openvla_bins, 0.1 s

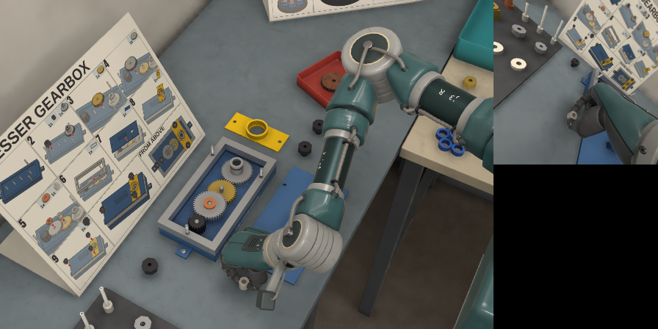R -6 202 1137, -1 60 80, -87 -40 30, 5, tips 15 32 124, 16 60 126, 7 44 66, -10 41 59, -21 41 53. Base. Camera 1043, 0 -61 -79

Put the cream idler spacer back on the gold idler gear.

128 127 127 128 128 128 0 128 128 128 128 128 128 128 128 128 128 128 128 128 128 128 128 128 128
